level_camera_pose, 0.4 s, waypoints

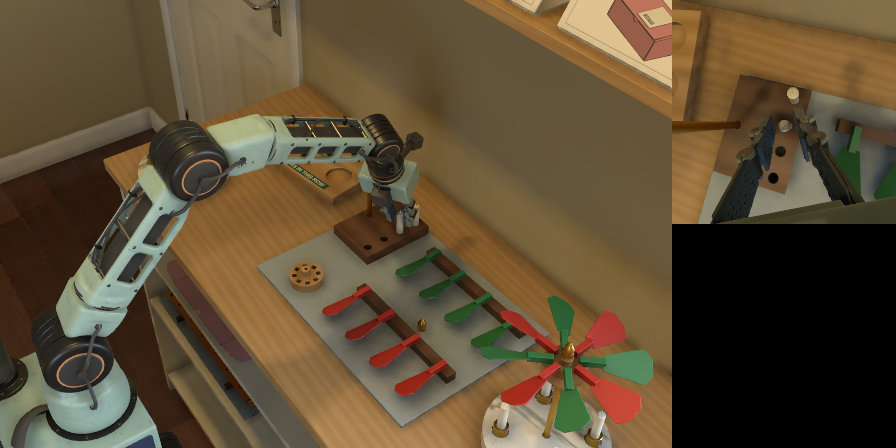R 109 1082 1240, 18 91 37, 90 0 -44, 28. Base. Camera 2019, -1 67 75, 100 2 0
R527771560518591537590500456028 B500500500

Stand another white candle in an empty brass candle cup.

R527771560518591537590500456000
